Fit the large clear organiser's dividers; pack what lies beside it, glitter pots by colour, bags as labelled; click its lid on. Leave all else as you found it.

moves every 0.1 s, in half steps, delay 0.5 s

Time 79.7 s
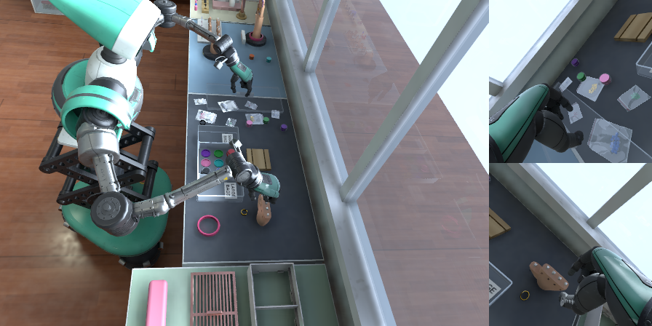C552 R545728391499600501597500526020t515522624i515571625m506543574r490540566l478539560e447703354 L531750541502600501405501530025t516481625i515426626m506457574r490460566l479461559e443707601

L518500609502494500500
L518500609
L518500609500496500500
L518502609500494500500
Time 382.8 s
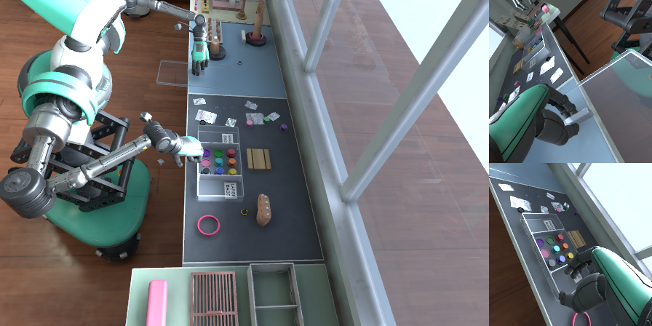C552 R484727419500600500578500562031t516524624i523569625m506570625r490540566l479539560e397692358 L479763581500600500493500600007t514466624i523444625m506443625r490457556l478458551e400703614

Lt501484495m500509496
hold
hold
hold
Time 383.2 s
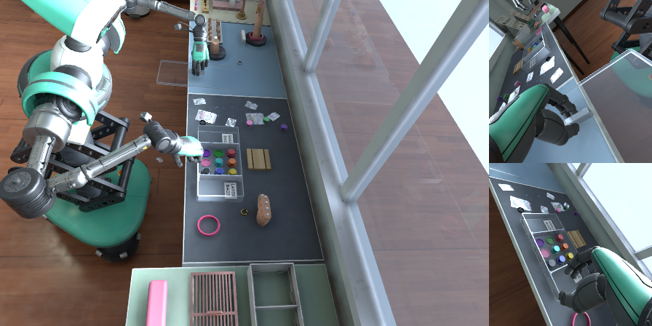C552 R484727419500600500578500562031t516524624i523569625m506570625r490540566l479539560e397692358 L479763581500600500493500600007t514466624i523444625m506443625r490457556l478458551e400703614

hold
hold
hold
hold
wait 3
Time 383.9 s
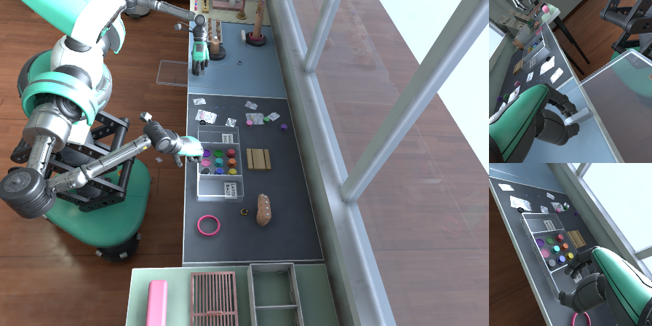C552 R484727419500600500578500562031t516524624i523569625m506570625r490540566l479539560e397692358 L479763581500600500493500600007t514466624i523444625m507444625r490457556l478458551e400703614

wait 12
L504488502
L514476501
L540476500
L564486500
L584492498
L596494495
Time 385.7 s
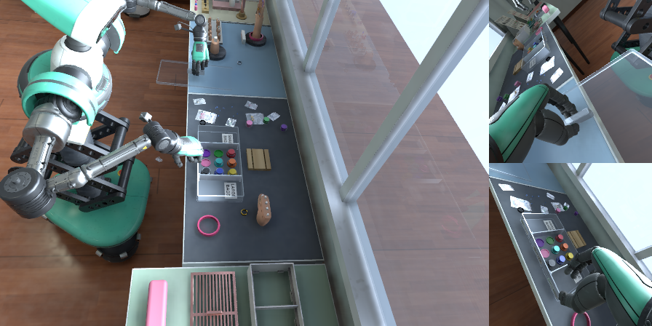C552 R484727419500600500578500562031t516524624i523569625m506570625r490540566l479539560e397692358 L479763582500600500493500600007t514466624i523445625m507444625r490457556l478458551e400703614

L600494493t502484495i499507497m498509495
L598492493
L586494496
L572498497
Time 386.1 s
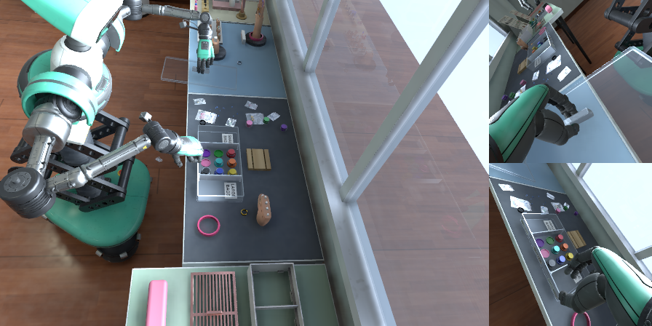C552 R484727419500600500578500562031t516524624i523569625m506570625r490540566l479539560e397692358 L487759582500600499493501600007t514466624i523445625m507443625r490457556l478458551e406713611

L546506498
L522514500
L508518503
L502518502
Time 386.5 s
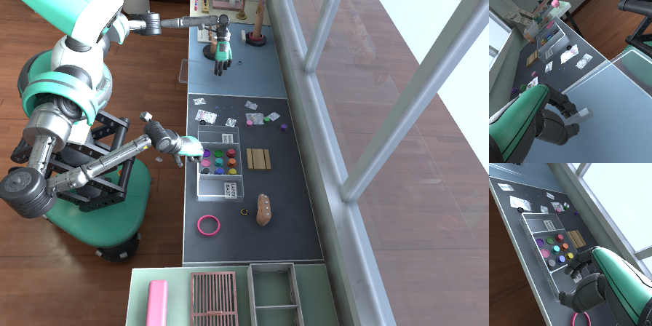C552 R484727419500600500578500562031t516524624i523569625m506570625r490540566l479539560e397692358 L508758581500600499492501600007t514466624i524445625m506444625r490457556l478458551e428722599

L500510500
hold
hold
Lt501488496i499506498m500507497
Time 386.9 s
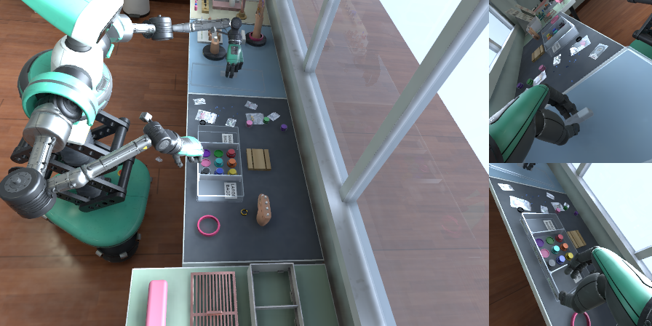C552 R484727419500600500578500562031t516524624i523569625m506570625r490540566l479539560e397692358 L518760581500600500492500600007t515466624i524444625m506444624r490457556l478458551e440720590

Lt500496499i499502499m500502499
Lt500501500i500499500m500499500
Lt500501500i500499500m500499500
Lt500502500i500498500m500498500
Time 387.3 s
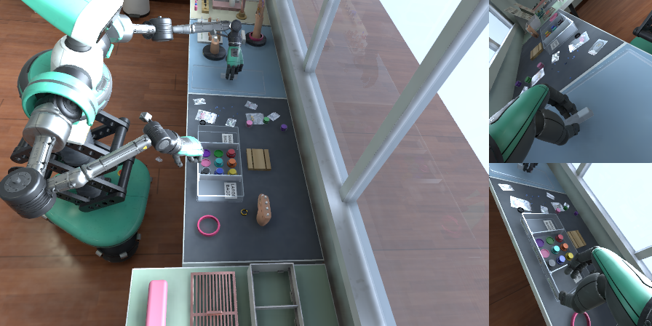C552 R484727419500600500578500562031t516524624i523569625m506570625r490540566l479539560e397692358 L519762581501600500492500600007t515466624i524444625m506444625r490457556l478458551e440720590

Lt500502500i500498500m500498500
Lt500505500i500493500m500494500r500501501l500501501
Lt500508500i500489500m500490500r500503503
Lt501506500r500502506l501502505
Lm500494500l501501504
Ll501501506
L500494500r500500502
L500474500r500500502l500501504
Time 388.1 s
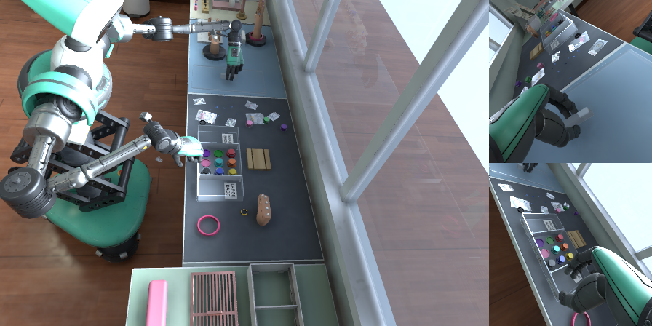C552 R484727419500600500578500562031t516524624i523569625m506570625r490540566l479539560e397692358 L519762581501600500492500600017t514471625i524439625m506439625r490458557l478459551e440720590

L492454503500498500500r500500502l500500502
L473440515500492500500r500500502l500500501
L452440529500484500500r500500502
L430454545498476500500
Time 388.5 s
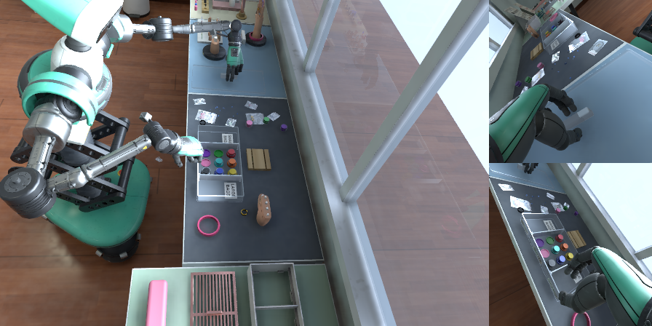C552 R484727419500600500578500562031t516524624i523569625m506570625r490540566l479539560e397692358 L519762581501600500492500600030t515476625i524431625m506431625r490460562l479460557e440720590

L415470554498472500500e390484573
L409476557498470500500
L413478552498472500500
L428480543500476500500
